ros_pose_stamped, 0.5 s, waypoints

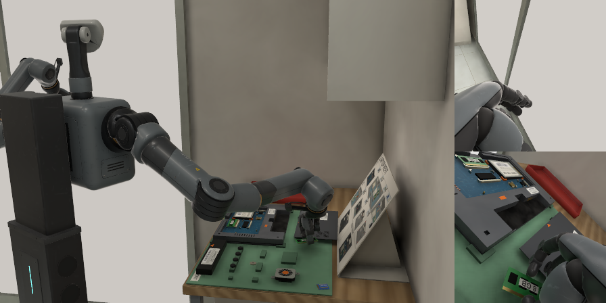R 494 -507 30, 1 -2 -100, 77 64 -1, 13, tips 17 25 108, 26 65 109, 6 44 66, -13 42 59. L 310 476 412, 75 -20 -63, 12 -90 43, 96, tips 17 13 122, 29 -106 123, 6 -107 125, -18 -107 121. Base. Camera -746 -1243 666, 74 63 -23, 65 -76 -3
right_pose: {position: {x: 0.4937, y: -0.5069, z: 0.0298}, orientation: {x: 0.426, y: 0.905, z: -0.006, w: 0.006}}
right_gripper: {position: 0.0128}
right_thumb: {thumb_x: 0.0171, thumb_y: 0.0255, thumb_z: 0.1080}
right_index: {index_x: 0.0256, index_y: 0.0653, index_z: 0.1092}
right_middle: {middle_x: 0.0056, middle_y: 0.0441, middle_z: 0.0661}
right_ring: {ring_x: -0.0134, ring_y: 0.0420, ring_z: 0.0589}
left_pose: {position: {x: 0.3102, y: 0.4762, z: 0.4116}, orientation: {x: 0.891, y: 0.145, z: 0.394, w: 0.175}}
left_gripper: {position: 0.0960}
left_thumb: {thumb_x: 0.0168, thumb_y: 0.0126, thumb_z: 0.1220}
left_index: {index_x: 0.0291, index_y: -0.1060, index_z: 0.1235}
left_middle: {middle_x: 0.0056, middle_y: -0.1069, middle_z: 0.1246}
left_ring: {ring_x: -0.0180, ring_y: -0.1070, ring_z: 0.1210}
base: {forward: 0.0000, left: 0.0000, turn_left: 0.000}

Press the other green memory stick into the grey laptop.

right_pose: {position: {x: 0.4993, y: -0.3939, z: 0.0585}, orientation: {x: 0.177, y: 0.974, z: -0.030, w: 0.135}}
right_gripper: {position: 0.0000}
right_thumb: {thumb_x: 0.0181, thumb_y: 0.0296, thumb_z: 0.1067}
right_index: {index_x: 0.0257, index_y: 0.0607, index_z: 0.1076}
right_middle: {middle_x: 0.0056, middle_y: 0.0451, middle_z: 0.0643}
right_ring: {ring_x: -0.0134, ring_y: 0.0425, ring_z: 0.0576}
left_pose: {position: {x: 0.3100, y: 0.4766, z: 0.4115}, orientation: {x: 0.891, y: 0.145, z: 0.394, w: 0.175}}
